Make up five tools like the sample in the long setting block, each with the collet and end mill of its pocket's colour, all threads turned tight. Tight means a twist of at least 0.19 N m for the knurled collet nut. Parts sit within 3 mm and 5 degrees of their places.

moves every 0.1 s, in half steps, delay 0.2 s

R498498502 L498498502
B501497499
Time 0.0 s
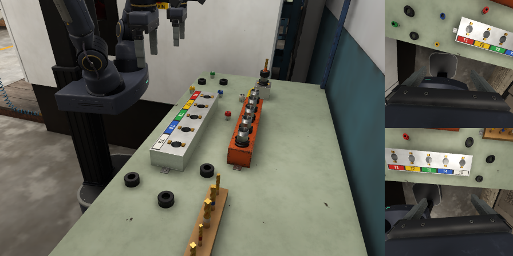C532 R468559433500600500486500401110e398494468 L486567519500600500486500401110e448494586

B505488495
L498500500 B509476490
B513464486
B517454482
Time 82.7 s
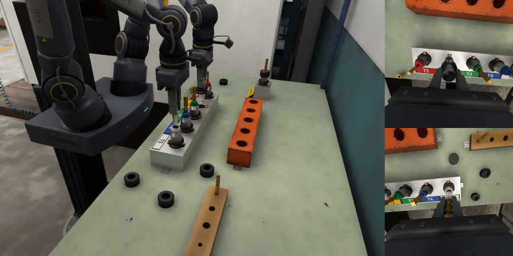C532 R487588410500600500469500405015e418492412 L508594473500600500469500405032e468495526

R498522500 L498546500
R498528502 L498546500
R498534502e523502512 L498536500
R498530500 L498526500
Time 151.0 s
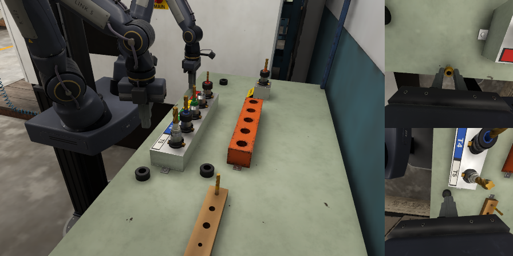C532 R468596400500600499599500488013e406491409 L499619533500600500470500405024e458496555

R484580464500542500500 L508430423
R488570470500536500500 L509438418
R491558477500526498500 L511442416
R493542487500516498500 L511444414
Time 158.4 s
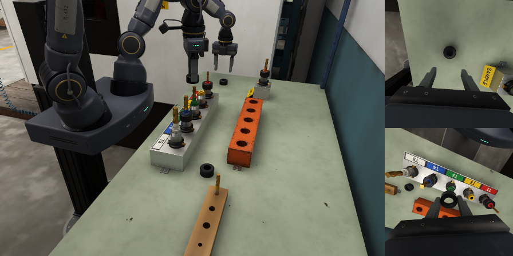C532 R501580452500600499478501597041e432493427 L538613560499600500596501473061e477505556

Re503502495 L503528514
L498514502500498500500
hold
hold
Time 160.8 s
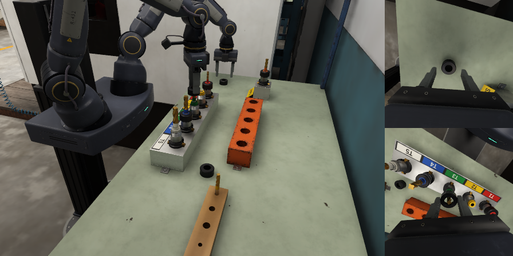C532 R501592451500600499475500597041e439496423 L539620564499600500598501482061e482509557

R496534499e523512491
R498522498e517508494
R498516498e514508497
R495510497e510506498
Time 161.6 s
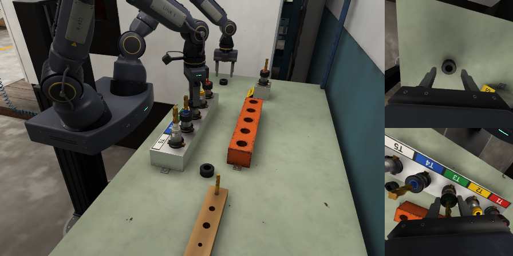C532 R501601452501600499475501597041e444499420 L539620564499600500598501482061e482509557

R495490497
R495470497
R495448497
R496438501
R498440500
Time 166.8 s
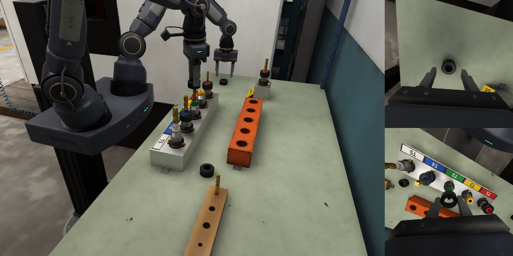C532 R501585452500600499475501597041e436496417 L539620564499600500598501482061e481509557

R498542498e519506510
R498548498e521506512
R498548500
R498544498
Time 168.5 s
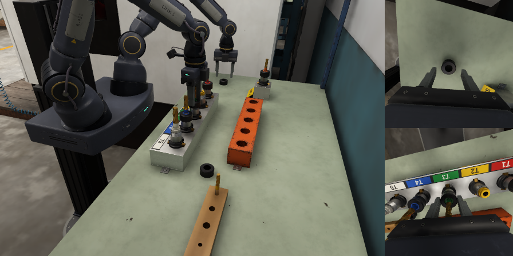C532 R501601452500600499560501580041e442497428 L539620564499600500598501482061e482509557

R497502496502626498500
R498502498500622498500
R498502498500624498500
R498502498500624498500e490504551
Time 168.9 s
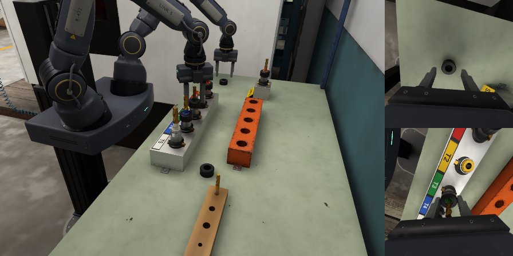C532 R501601452500600500600500503041e439496437 L539620565499600500598501482061e482509557

R497502496500624498500
R497502496498624498500
R498502498498622498500e492508559
R498502498498626498500
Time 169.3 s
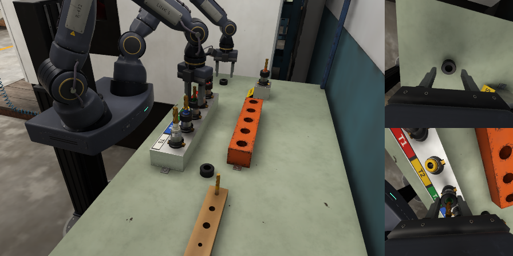C532 R501601452500600500565500424041e438497446 L539620564499600500598501482061e481509557

R498502498498624498500
R498502498498626498500e493520565
R497502496498626498500
R498502498498622498500
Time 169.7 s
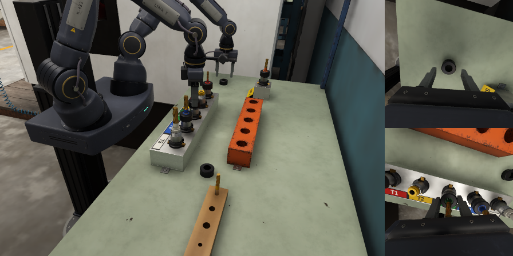C532 R501601452500600500480500402041e436499458 L539620564499600500598501482061e482509557

R498502498498626498500e497532566
R498502498498624500500
R498502498500626500500
R498502498500624500500e502542561
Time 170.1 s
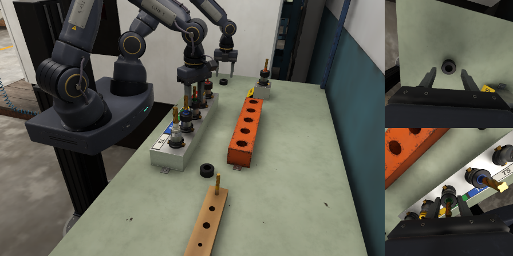C532 R501601452501600500411500454041e435505470 L539620564499600500598501482061e482509557

R498502498500614500510
R498502498500572500500
R498502498498528500500
hold
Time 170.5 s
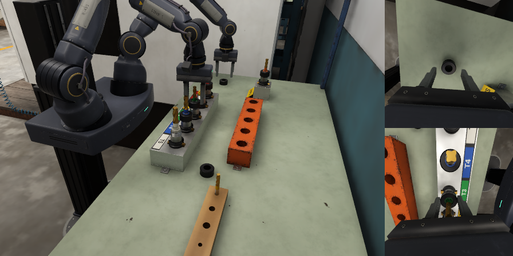C532 R501601452500600500406500535041e435512480 L539620565499600500598501482061e482509557

R498500498500492500500
R496498499500450500500
R496498499500406500500e499472464
R498498498500382500500
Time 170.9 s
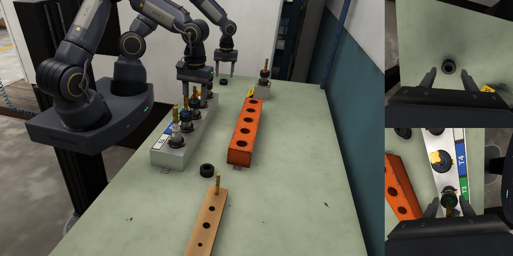C532 R501602451500600499406500535051e435511479 L539620564499600500598501482061e481509557

R498500498500378500500
R498500500500378502500
R498500500500378502500e507476447
R498500498500380500500
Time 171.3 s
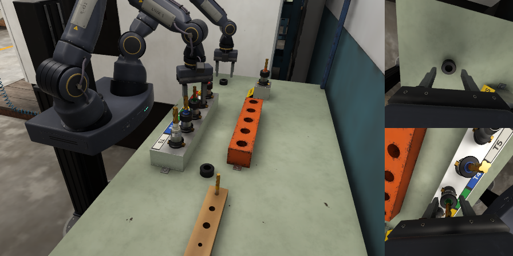C532 R501602451500600499412500452051e435503467 L539620564499600500598501482061e481509557

R498500498500378500500
R498500498500378502500
R498500498500380502500e510488451
R498500498500380500500
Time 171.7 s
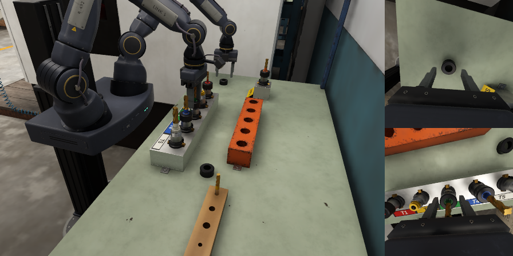C532 R501602451500600499483499402051e437499455 L539620564499600500598501482061e481509557

R498500500500378500500
R498500498500376500500
R498500498500378500500e511496457
R498500498500378500500
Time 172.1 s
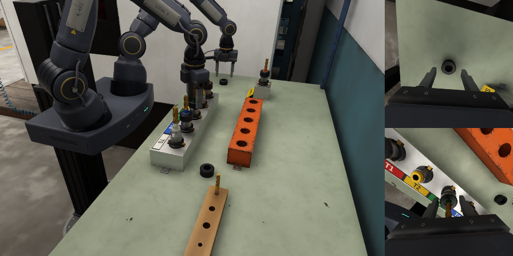C532 R501603452500600499566499424051e439497444 L539620564499600500598501482061e481509557

R498500500500378500500
R498500498500380502500
R498498498498380502500e511504463
R498498498500376500500
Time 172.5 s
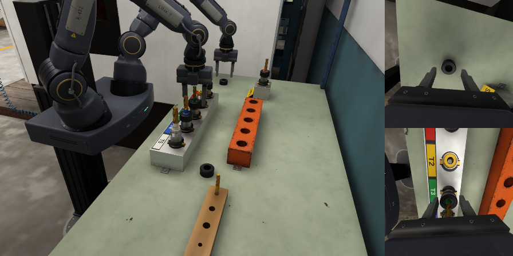C532 R501603452500600499600500503051e441497434 L539620564499600500598501482061e482509557

R496500501500378500500
R496500499500378500500e511506465
R498500498500386500500
R498498498500426500500
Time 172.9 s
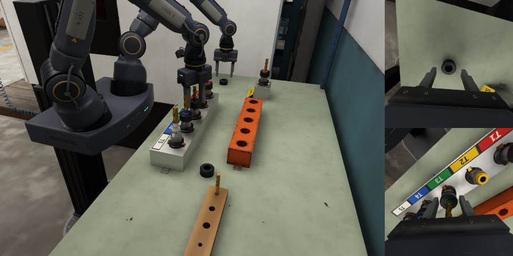C532 R501603452500600499560501580051e443498426 L539620564499600500598501482061e481509557

R498498498500472500500
hold
hold
R498500498500502500460
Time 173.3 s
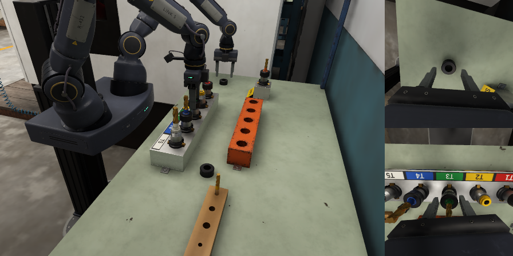C532 R501603452500600499520501598051e444498423 L539620564499600500598501482061e482509557

R498500498500500500460
R498498498500500500460
hold
R498498498500500500490
R498498498500500500490
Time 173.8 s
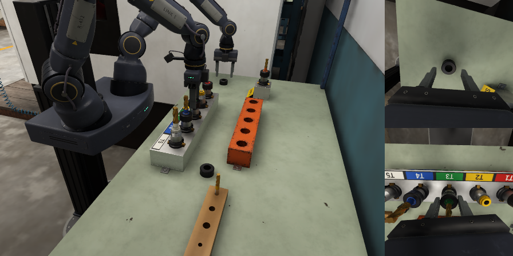C532 R501603452500600499520501598041e444499424 L539620564499600500598501482061e482509557

R498498498500508500490
R498498498502550500500
R498500498502596500500
R498500498500618498500e490494541
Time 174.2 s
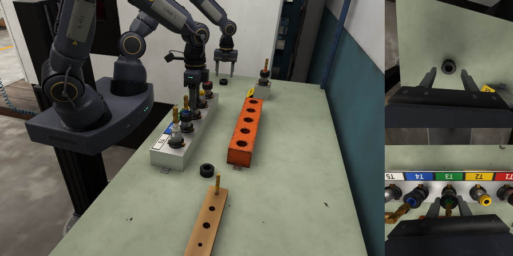C532 R501603452500600499533501594041e443498424 L539620564499600500598501482061e482509557

R498500498500622498500
R498500498500624498500
R498500498502622498500e491496543
R498500498500622498500
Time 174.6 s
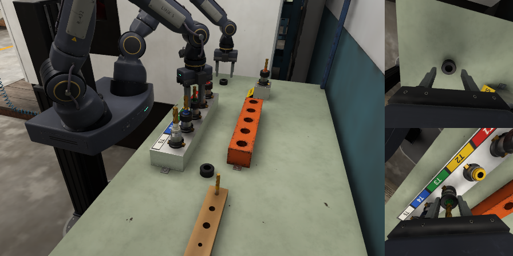C532 R501603452500600499594501534041e442497432 L539620564499600500598501482061e481509557

R498500498500624498500
R498500498500622498500
R498500498499622496500e489504553
R498500498497622496500
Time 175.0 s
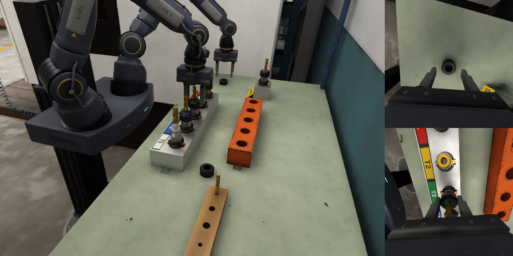C532 R501603452499600500586501448041e440497441 L539620564499600500598501482061e482509557

R500500498498624498500
R499500496500622498500e493512557
R499500496498622498500
R497500496498620498500
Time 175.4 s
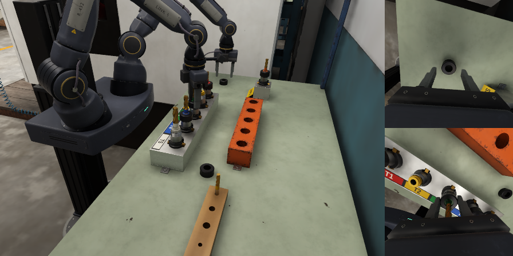C532 R501603452499600500512501401041e438498453 L539620564499600500598501482061e482509557

R497500496498624498500
R497500496498624498500e494528567
R497500496496622501500
R497500496496622501500
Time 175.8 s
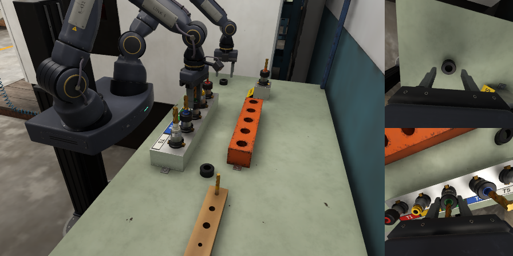C532 R501603452501600501431501428041e436502464 L539620564499600500598501482061e482509557

R497500496498622500500
R497500496500622500500e500540559
R497500496500614500510
R498500498498572500500
